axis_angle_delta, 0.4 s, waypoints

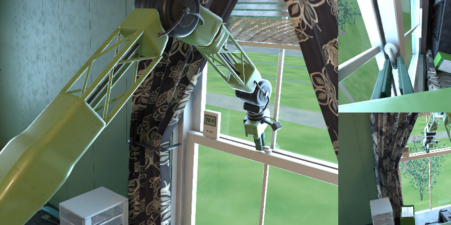R 1043 -82 1317, 37 0 -93, -93 -10 -37, 13. Base. Camera -157 -690 1785, 73 64 -25, 66 -75 2

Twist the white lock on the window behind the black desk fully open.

position: 0.3 -0.1 -0.3; rotation: 0.12 -0.64 -0.76 0.6; gripper: 0.7
base: 0.0 0.0 0.0
